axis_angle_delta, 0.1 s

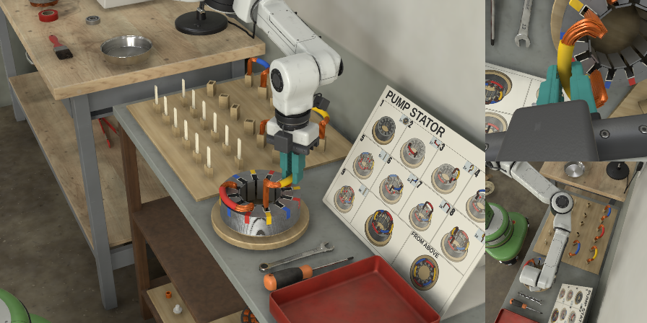R 620 -464 153, 1 -2 -100, -39 92 -3, 14. Base. Camera -131 -1470 1007, 44 71 -55, 84 -54 -1

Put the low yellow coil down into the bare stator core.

position: 0.0 0.0 -2.1; gripper: 0.0
base: 0.0 0.0 0.0
